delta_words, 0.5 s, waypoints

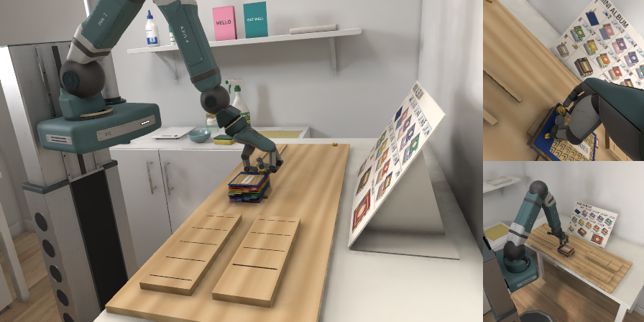R 24 360 961, -4 100 4, 96 5 -26, 12, tips 18 28 107, 17 66 108, 6 44 74. Base. Camera 414, -3 31 95, 100 9 0

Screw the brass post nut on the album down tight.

R right 2 up 1 near 1 tipnear 18 ccw 27 tipleft 1 close 1t500500500i500500500m500500499
